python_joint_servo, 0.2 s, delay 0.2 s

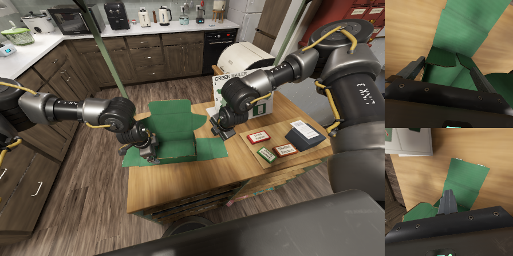R joints 109 29 -120 130 -66 -23 76, 501 -205 962, 38 2 -93, -86 -36 -36, 0. L joints 95 20 -108 118 -65 -18 99, 493 93 916, 22 -16 -96, 97 9 21, 110. Torso joints 755. Base. Head -11 49. Camera 146 -17 1450, 64 -13 -76, -20 -98 0
right.servo_j([1.897, 0.501, -2.089, 2.269, -1.144, -0.401, 1.328])
right.gripper.move(0.000)
left.servo_j([1.663, 0.347, -1.890, 2.053, -1.136, -0.306, 1.733])
left.gripper.move(0.110)
torso.move(0.755)
base.move(0.000, 0.000, 0.000)
head.move(-0.199, 0.849)

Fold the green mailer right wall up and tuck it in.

right.servo_j([1.846, 0.590, -2.118, 2.149, -1.109, -0.193, 0.515])
left.servo_j([1.647, 0.347, -1.893, 2.011, -1.125, -0.263, 1.697])
head.move(-0.198, 0.849)
